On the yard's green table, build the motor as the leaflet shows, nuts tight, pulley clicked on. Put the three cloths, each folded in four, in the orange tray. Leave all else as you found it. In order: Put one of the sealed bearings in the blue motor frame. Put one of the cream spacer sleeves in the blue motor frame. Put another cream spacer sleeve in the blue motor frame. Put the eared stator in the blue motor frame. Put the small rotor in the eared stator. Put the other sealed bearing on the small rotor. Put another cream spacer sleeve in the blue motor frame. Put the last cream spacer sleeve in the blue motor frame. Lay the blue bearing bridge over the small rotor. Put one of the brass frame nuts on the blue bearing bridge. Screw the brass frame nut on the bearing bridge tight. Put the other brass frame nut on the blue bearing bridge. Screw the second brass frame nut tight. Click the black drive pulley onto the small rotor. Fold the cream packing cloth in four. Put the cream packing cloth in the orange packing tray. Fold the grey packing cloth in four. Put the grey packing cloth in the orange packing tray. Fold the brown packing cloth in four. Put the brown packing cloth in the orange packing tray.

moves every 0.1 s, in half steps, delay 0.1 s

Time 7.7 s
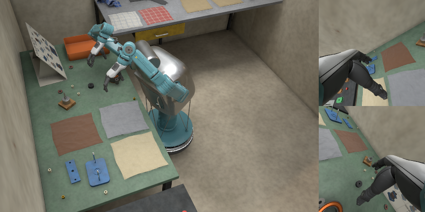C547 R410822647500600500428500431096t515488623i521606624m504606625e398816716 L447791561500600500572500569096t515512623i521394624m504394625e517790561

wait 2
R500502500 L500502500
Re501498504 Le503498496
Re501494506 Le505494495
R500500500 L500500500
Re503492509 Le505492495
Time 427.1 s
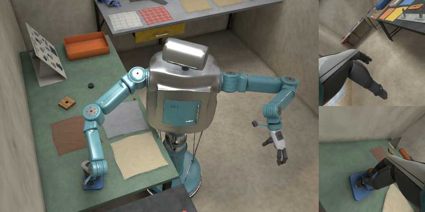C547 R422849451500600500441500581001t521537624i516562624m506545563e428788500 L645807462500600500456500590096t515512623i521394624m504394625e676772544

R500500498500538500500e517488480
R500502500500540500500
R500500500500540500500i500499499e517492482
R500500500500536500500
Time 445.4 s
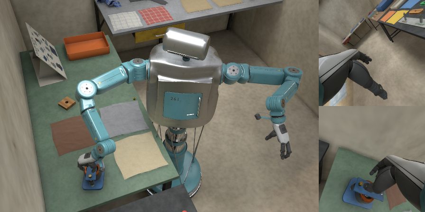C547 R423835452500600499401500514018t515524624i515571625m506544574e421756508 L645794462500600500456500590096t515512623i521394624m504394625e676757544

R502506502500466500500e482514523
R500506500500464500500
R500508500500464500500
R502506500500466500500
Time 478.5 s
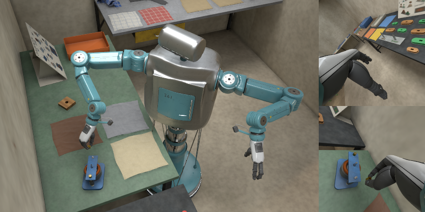C547 R418834487500600500439500421001t515535624i516558626m506544564e405761570 L611794436500600500484500599096t515512623i521394624m504394625e664757506

hold
hold
R503504496t503514495m500501499
R505508493500498500500
R508512487500496500500
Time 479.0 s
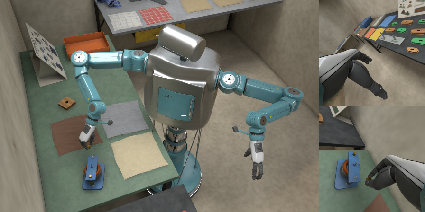C547 R418834487500600500439500421001t515535624i516558626m506545563e405761570 L611794436500600500484500599096t515512623i521394624m504394625e664757506

R511514483500496500500
R513516482500496500500
R513516482500496500500
R508514485
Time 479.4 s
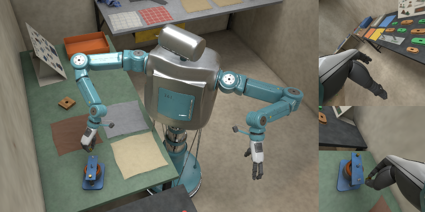C547 R421837483500600500442500419002t516535624i516558626m506545563e405762564 L611794436500600500484500599096t515512623i521394624m504394625e664757506

R506510489500498500500
hold
hold
hold
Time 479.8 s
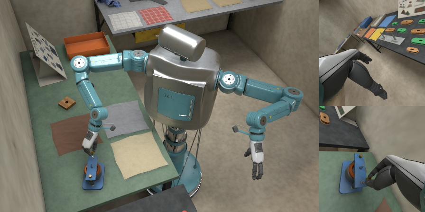C547 R422839481500600500443500418002t516535624i516558626m506545563e405762562 L611794436500600500484500599096t515512623i521394624m504394625e664757506

R502508500
R502514498
R503518496
R503518496
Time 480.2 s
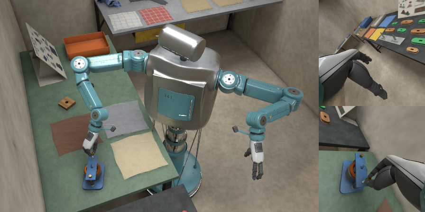C547 R423841481500600500443500418002t516535624i516558626m506545563e406763561 L611794436500600500484500599096t515512623i521394624m504394625e664757506

R502516498
R500514498
R500510498
R500508500
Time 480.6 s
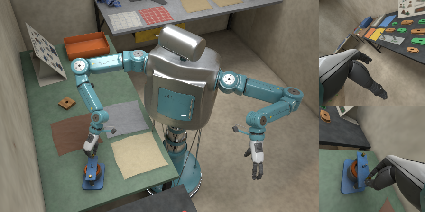C547 R423844481500600500443500418002t516535624i516558626m506545563e406764560 L611794436500600500484500599096t515512623i521394624m504394625e664757506

hold
Rt501514496
hold
hold
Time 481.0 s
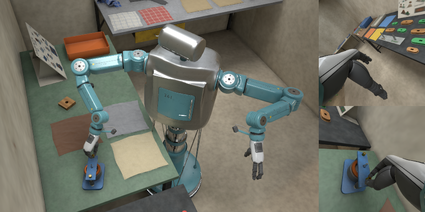C547 R423845481500600500443500418002t516534624i516557626m506545563e406765560 L611794436500600500484500599096t515512623i521394624m504394625e664757506

R498500502
hold
R497500504
hold
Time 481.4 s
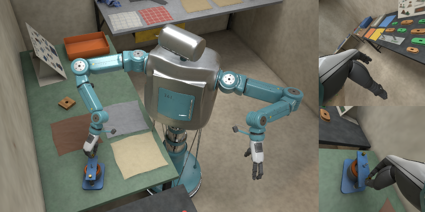C547 R423845481500600500443500418002t516535624i516558626m506545563e406765560 L611794436500600500484500599096t515512623i521394624m504394625e664757506

R498500502
hold
hold
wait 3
R498502500
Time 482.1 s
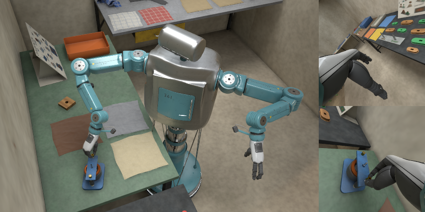C547 R422845481500600500443500418002t516535624i516558626m506545563e406765560 L611794436500600500484500599096t515512623i521394624m504394625e664757506

R498504500
R500504500
hold
R500502500
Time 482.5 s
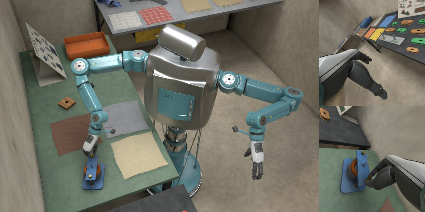C547 R422846481500600500443500418002t516535624i516558626m506545563e406765560 L611794436500600500484500599096t515512623i521394624m504394625e664757506

R500504500
R500504500500502500500
R500502500500506500500
R500502500500508500500
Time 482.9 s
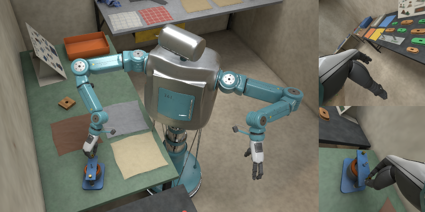C547 R422846481500600500442500419002t516535624i516558626m506545563e406765560 L611794436500600500484500599096t515512623i521394624m504394625e664757506

R500504500500512500500
R500504500500514500500
R500502500500518500500t500514495
R500502500500518500500
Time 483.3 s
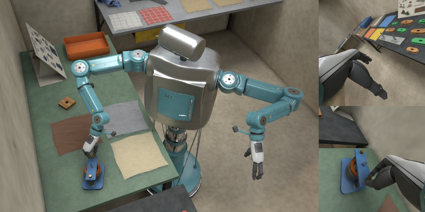C547 R422847481500600500433500426002t516535624i516558626m506545563e407766558 L611794436500600500484500599096t515512623i521394624m504394625e664757506

R500502500500518500500
R500502500500518500500
R500502502500514500500
R500504502500508500500
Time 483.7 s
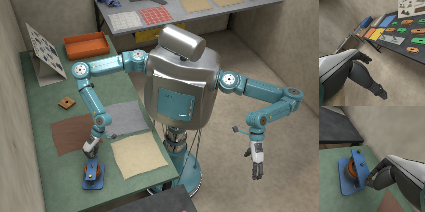C547 R422847481500600500425500434002t514535624i516557626m506545563e407767555 L611794436500600500484500599096t515512623i521394624m504394625e664757506

hold
R500504502
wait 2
Rt501505498i501495498m500500501
Rt500496500i501504500m500500502
Rt498496500m500500503
Rt495497500i505503500
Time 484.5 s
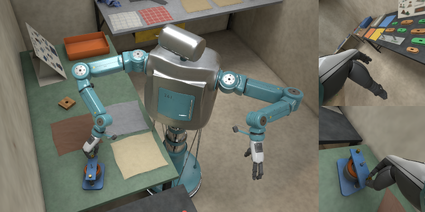C547 R422848481500600500424500435005t514533624i516560626m506545564e407767555 L611794436500600500484500599096t515512623i521394624m504394625e664757506

Rt491501500i508499500m500500502
R500500498t490505500i510495500m500500502
Rt493507500i506494500
Rt500508500i501492499m500500502
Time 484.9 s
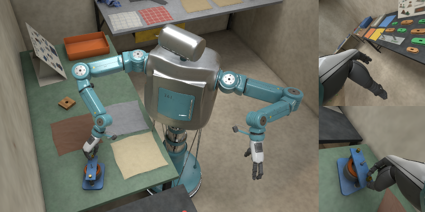C547 R422848481500600500424500435003t504534624i526558626m506545567e407767555 L611794436500600500484500599096t515512623i521394624m504394625e664757506

Rt507510499i496490498
Rt510511499i495489497
R500500500t510506499i495493498
Rt510506499
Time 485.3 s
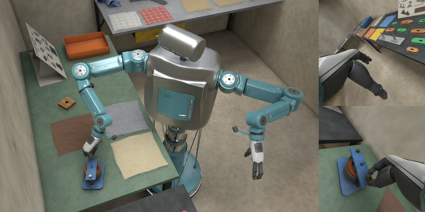C547 R422848481500600500424500435000t506539624i525553626m506545568e407767555 L611794436500600500484500599096t515512623i521394624m504394625e664757506

hold
Rt509508497i497492496m500500501
Rt510509497i497491496
Rt510510496
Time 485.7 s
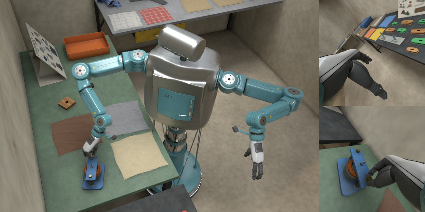C547 R422848481500600500424500435000t509536625i521556626m506545569e407767555 L611794436500600500484500599096t515512623i521394624m504394625e664757506

Rt509511496i497490496
Ri498489496
hold
Rt502499500i499501500
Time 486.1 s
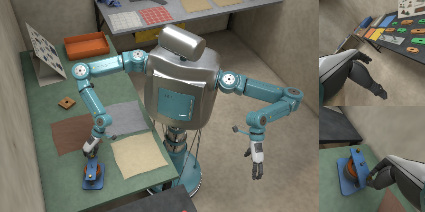C547 R422848481500600500424500435002t513534625i516557626m506545569e407767555 L611794436500600500484500599096t515512623i521394624m504394625e664757506

Rt501496500i499504500
Ri499504499
Rt497498499i502503499
Rt492501500i507500500
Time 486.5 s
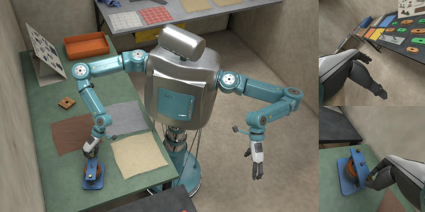C547 R422848481500600500424500435006t515531625i515560626m506545569e407767555 L611794436500600500484500599096t515512623i521394624m504394625e664757506

Rt489504500i511496501
Rt490506500i510494500
Rt497507499i504493499
Rt504509499i497491498
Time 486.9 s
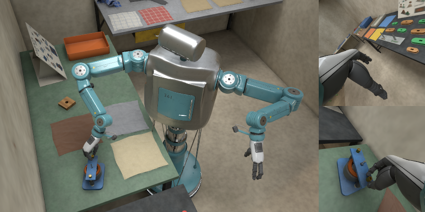C547 R422848481500600500424500435001t503535624i527557626m506545569e407767555 L611794436500600500484500599096t515512623i521394624m504394625e664757506

Rt509511499i494489497
Rt510507500i495492498
Rt510506499
Ri497493497
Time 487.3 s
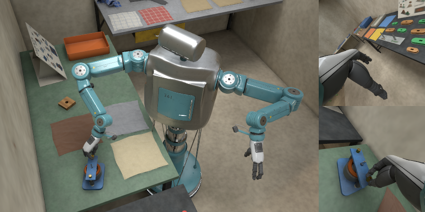C547 R422848481500600500424500435000t506539625i524554626m506545569e407767555 L611794436500600500484500599096t515512623i521394624m504394625e664757506

Rt509508497
Rt509509497i497491496
Rt510510497i497491496
Rt510510497i497490496
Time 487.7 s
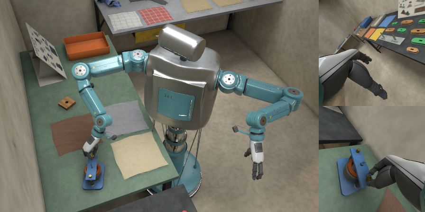C547 R422848481500600500424500435000t509536625i521556626m506545569e407767555 L611794436500600500484500599096t515512623i521394624m504394625e664757506

Rt509511496i497489496
hold
Rt503500499i498500499
Rt502498500i500503500
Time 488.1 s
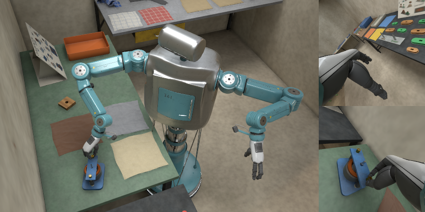C547 R422848481500600500424500435002t513534625i516558626m506545569e407767555 L611794436500600500484500599096t515512623i521394624m504394625e664757506

Rt501496500i499504500
Rt499497500i501503500
Rt494499500i506501500
Rt490503500i510498500
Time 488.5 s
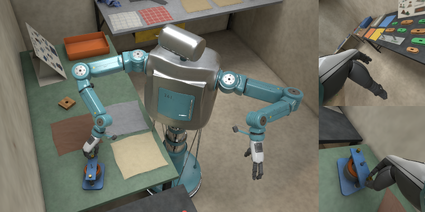C547 R422848481500600500424500435008t514531625i516561626m506545569e407767555 L611794436500600500484500599096t515512623i521394624m504394625e664757506

Rt489506500i510495500
Rt494507499i506494499
Rt501508499i500492498
Rt507510498i495489497
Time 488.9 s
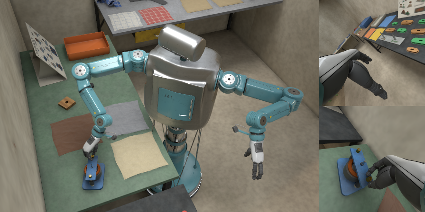C547 R422848481500600500424500435000t503536624i527556626m506545569e407767555 L611794436500600500484500599096t515512623i521394624m504394625e664757506

Rt509511498i494488497
Rt510506499i496493498
hold
Ri497493497
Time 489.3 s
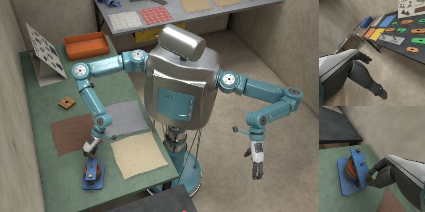C547 R422848481500600500424500435000t506539624i523554626m506545569e407767555 L611794436500600500484500599096t515512623i521394624m504394625e664757506

Rt510508498
Rt510509497i497491496
Ri497490496
Rt509511496i497490496
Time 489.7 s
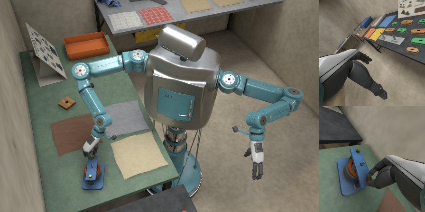C547 R422848481500600500424500435000t509536625i521556626m506545569e407767555 L611794436500600500484500599096t515512623i521394624m504394625e664757506

Rt509512496i498489496
hold
Rt503499500i499502500
Rt502496500i499504500
